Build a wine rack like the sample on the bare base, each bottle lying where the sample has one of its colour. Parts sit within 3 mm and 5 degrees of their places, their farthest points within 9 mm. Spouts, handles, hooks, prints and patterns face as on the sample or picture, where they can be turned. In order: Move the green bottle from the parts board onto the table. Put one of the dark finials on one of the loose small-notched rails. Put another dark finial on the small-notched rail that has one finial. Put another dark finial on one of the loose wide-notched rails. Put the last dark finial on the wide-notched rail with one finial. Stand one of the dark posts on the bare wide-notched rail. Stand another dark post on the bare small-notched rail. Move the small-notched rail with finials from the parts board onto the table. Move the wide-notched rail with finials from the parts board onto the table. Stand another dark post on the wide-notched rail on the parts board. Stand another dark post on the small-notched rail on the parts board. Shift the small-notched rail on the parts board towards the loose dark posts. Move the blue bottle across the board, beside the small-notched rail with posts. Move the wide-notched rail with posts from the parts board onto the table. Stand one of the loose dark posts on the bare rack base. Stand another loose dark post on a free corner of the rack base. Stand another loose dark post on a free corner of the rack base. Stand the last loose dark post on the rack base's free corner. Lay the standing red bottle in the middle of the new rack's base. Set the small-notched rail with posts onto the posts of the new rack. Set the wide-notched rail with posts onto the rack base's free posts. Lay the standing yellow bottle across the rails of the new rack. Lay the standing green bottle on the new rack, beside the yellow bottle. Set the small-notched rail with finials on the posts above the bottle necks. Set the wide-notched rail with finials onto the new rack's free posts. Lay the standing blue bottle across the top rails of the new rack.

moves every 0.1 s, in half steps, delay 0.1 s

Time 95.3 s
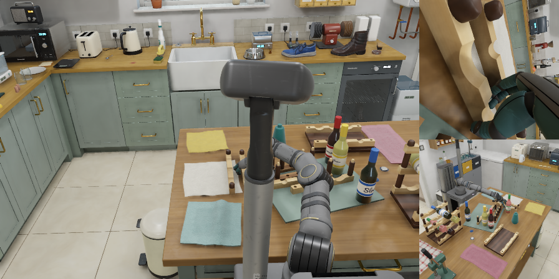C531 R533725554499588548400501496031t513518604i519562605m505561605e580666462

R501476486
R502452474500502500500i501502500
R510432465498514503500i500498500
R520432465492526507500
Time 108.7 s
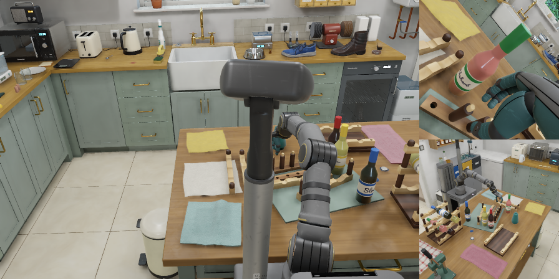C531 R563696552500600499490501599032t513517604i520562605m505562605e572638450

R498520506502502501500
hold
hold
hold
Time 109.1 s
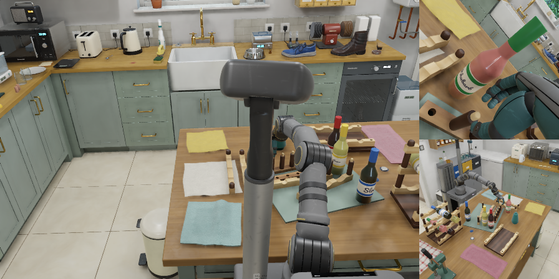C531 R562700554500600500491500600032t513517604i520562605m505562605e572639451

R503516500
R503532500
R503546500
R501550498
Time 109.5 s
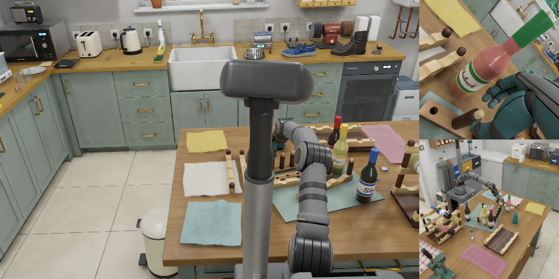C531 R562704554500600500491500600032t513517604i520562605m505562605e572640452

R501550498
R500544500
R500530500
hold
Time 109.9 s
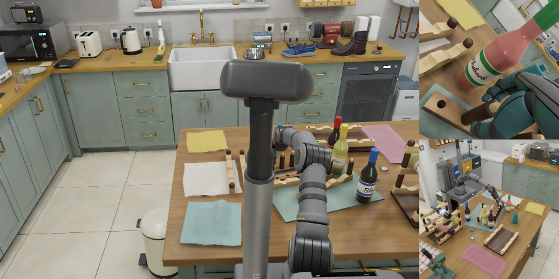C531 R562712554500600500491500600032t513517604i520562605m505562605e572642453

hold
Rt500502500i500498500m500497500
Rt500507500i500493500m500492500
Rt500511500i500489500m500489500
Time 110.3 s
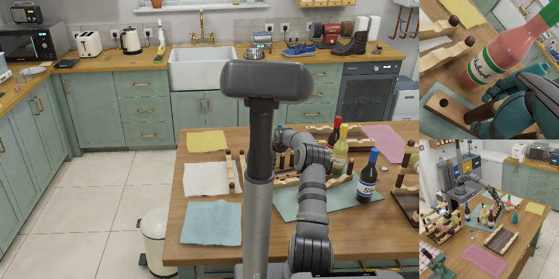C531 R562712554500600500491500600030t513518604i520561605m505560605e572642453

Rt500504501i500496501m500499500
Rt500504500i500499500m500498499
Rt500508498i499498499m500496498
R501496498t501509497i499496498
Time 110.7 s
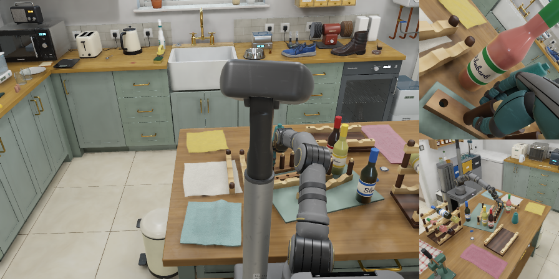C531 R562712554500600500491500600017t513525605i520555606m505555605e572642453

R501478498
R501456496t500510497i500494498m500493498
R496446472
R491448441500504500500
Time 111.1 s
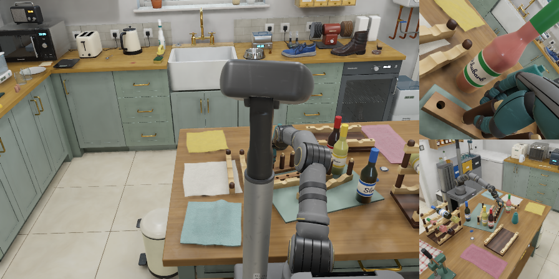C531 R562708553500600500491500600015t513526604i520554605m505553605e572641452

R487458413500506500500t500511497i499495499
R484468397500506500500t501512497
R485482395500506500500t501513496i499494499m499492497
R488492402500506500500t501514495
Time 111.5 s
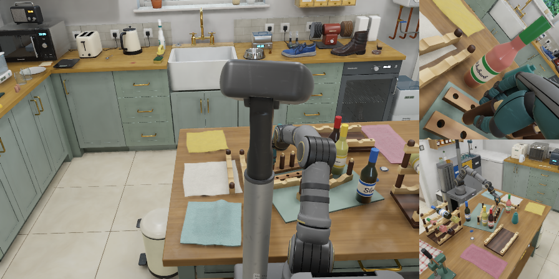C531 R559701536500600501494499600014t513526604i520553605m505553605e570625437

R493512432t501515495i499493498m500491497
R496526465
R498526489
R500516497497500500500
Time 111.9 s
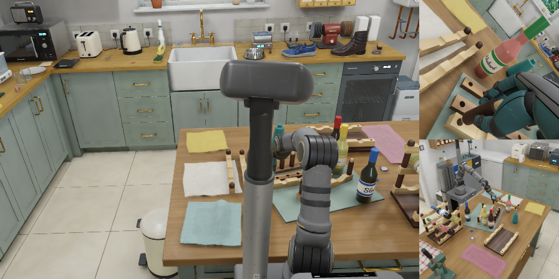C531 R558704527500600501496499600014t513527604i521553605m506553606e568621431

hold
hold
hold
R502502501505500496500
R502504501508500493500
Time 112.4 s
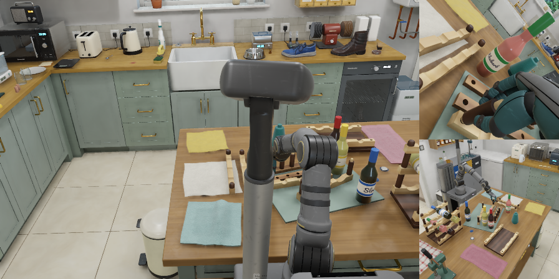C531 R558704527500600500496500600014t513527604i521553605m506553606e568621432

R502504501508500493500
hold
R502506501
R500510500
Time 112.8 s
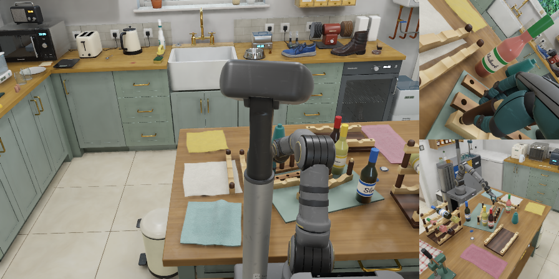C531 R558705527503600504496496600014t513527604i521553605m506553606e566621431

R500510500
Rt501514496m499490496
hold
hold
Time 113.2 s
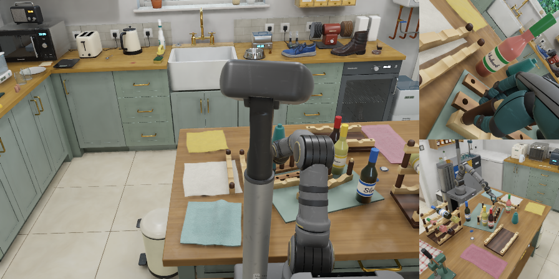C531 R558706527503600504496496600014t513526604i521553605m505552605e566621432

R502508501t502522491i498490497m499488494
R502516501t503528487i497487495m499485492
R502522501t503529487i497486495m500484492
R500524500
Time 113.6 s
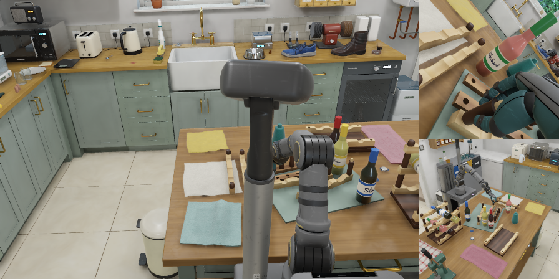C531 R558708527503600504496496600012t514527604i520553605m504552605e566622432

R501526498500500500500
R501526498
R501524498
R500524500
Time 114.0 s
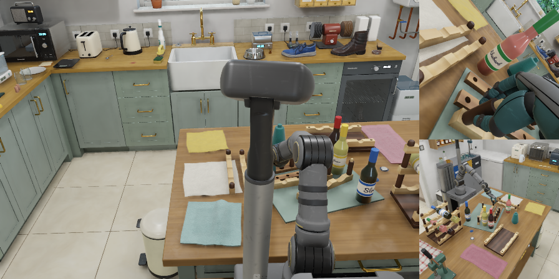C531 R558710527503600505496495600013t514526604i520552605m508552605e565622433

Rt503528487
hold
Rm496486494
Rt502522492i499490497m497489496
Rt501507498i500496499m500496499
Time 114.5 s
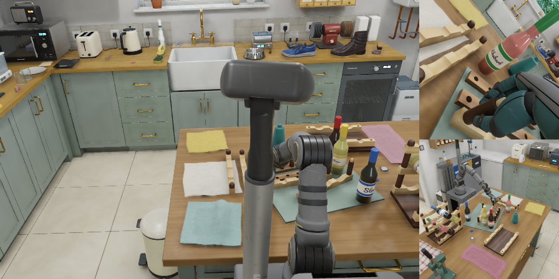C531 R558710527503600505496495600013t513526604i520552605m507552605e565622434

Rt501499500i500501500m502501500
Rt500498500m502502500
Rt500498500i499502500m501502500
Rt500498500i500502500m501503500
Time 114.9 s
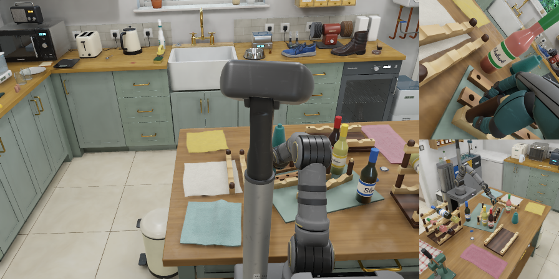C531 R558712527503600504496496600017t513524604i520554605m508553605e565623434

Rt500495500i500506500m501506500
Rt500494500i500506500m500507500
Rt500496500i500504500m499505500
Ri500501500
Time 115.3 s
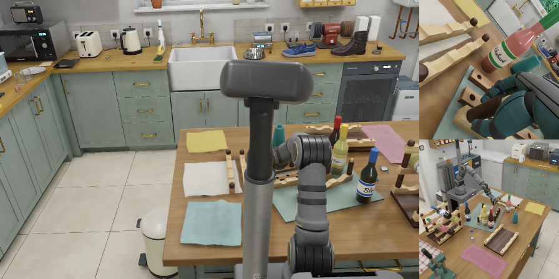C531 R558712527503600504496496600029t513519604i520560605m508560605e565623434

R502494501m498500500
R502474501m498500500
R503450500
R507428500500498500500
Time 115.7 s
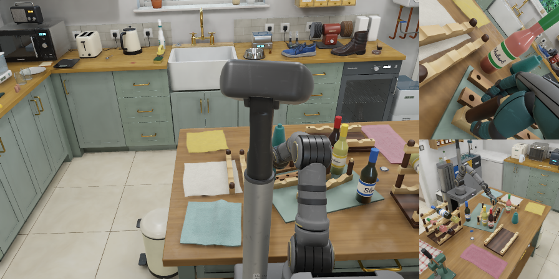C531 R558711527503600504496496600030t513518604i520561605m506561605e565623434

R519420504499496502500
R549446511499492502500
R580482519498486503500
R601516525496482502500
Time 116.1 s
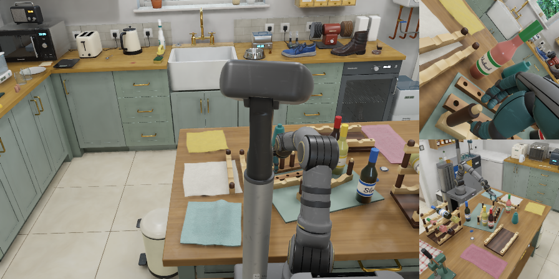C531 R561699528503600504494496600030t513518604i520561605m506561605e569620429

R608532525495480504500
R608540525496480502500e595552530
R601546522498482503500
R573550516499488502500
